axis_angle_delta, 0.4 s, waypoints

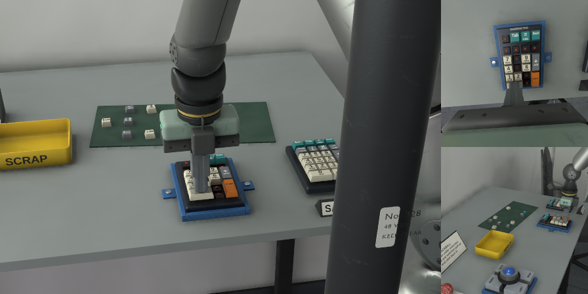R 457 192 52, 2 0 -100, 0 -100 0, 0. Camera -424 318 647, 84 -15 -51, -18 -98 0

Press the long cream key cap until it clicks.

position: 0.0 0.0 -0.9; gripper: 0.1
